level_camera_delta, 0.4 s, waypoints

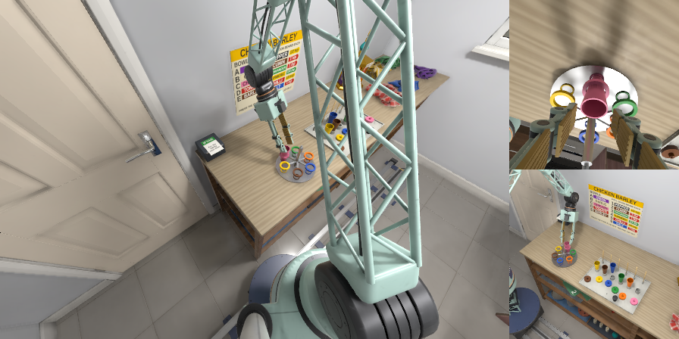R 154 610 590, 41 86 -29, 58 0 82, 57. Base. Camera 735, 0 81 58, 100 0 0

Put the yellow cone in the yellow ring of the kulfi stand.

R555473533516522503507 B500500500
